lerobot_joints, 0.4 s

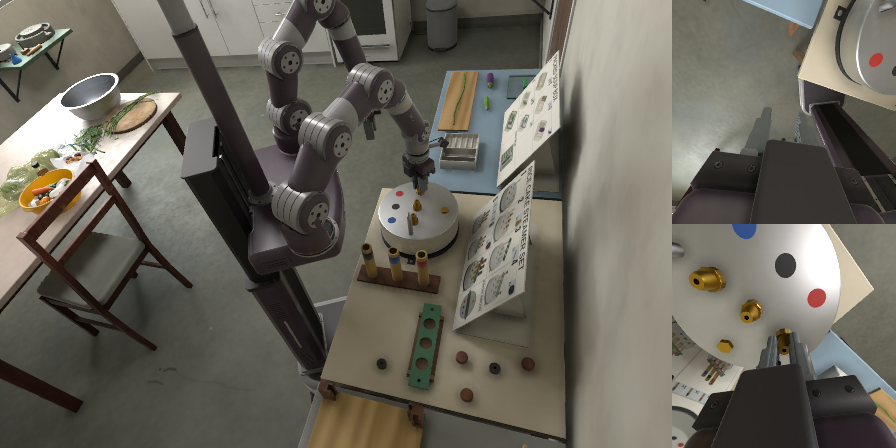R joints -39 48 19 86 0 26 -166, 393 84 141, 0 0 -100, -43 90 0, 18. L joints 27 10 32 124 1 14 -46, 291 306 228, 0 -1 -100, -31 -95 1, 36. Torso joints 832. Base. Camera 181 -862 1116, -6 67 -74, 97 -15 -21
{"right_j1.pos": -39.3, "right_j2.pos": 47.9, "right_j3.pos": 19.2, "right_j4.pos": 86.5, "right_j5.pos": -0.2, "right_j6.pos": 26.4, "right_j7.pos": -166.2, "right_grip.pos": 19, "left_j1.pos": 26.9, "left_j2.pos": 10.0, "left_j3.pos": 32.1, "left_j4.pos": 124.1, "left_j5.pos": 0.8, "left_j6.pos": 14.0, "left_j7.pos": -46.1, "left_grip.pos": 38, "t1.pos": 832.0, "forward.pos": 0.0, "left.pos": 0.0, "turn_left.pos": 0.0}

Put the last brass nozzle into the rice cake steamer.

{"right_j1.pos": -39.4, "right_j2.pos": 49.0, "right_j3.pos": 19.5, "right_j4.pos": 85.9, "right_j5.pos": -0.2, "right_j6.pos": 25.5, "right_j7.pos": -166.1, "right_grip.pos": 0, "left_j1.pos": 27.0, "left_j2.pos": 10.0, "left_j3.pos": 32.1, "left_j4.pos": 124.1, "left_j5.pos": 0.9, "left_j6.pos": 14.0, "left_j7.pos": -46.2, "left_grip.pos": 38, "t1.pos": 832.0, "forward.pos": 0.0, "left.pos": 0.0, "turn_left.pos": 0.0}
